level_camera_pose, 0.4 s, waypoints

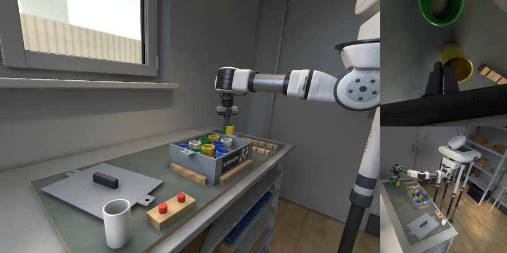R 221 239 1063, 4 100 0, 100 -4 6, 5. Base. Camera 315, 1 22 97, 100 -4 0
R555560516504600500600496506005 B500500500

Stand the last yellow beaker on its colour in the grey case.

R555547514504600500600496506000
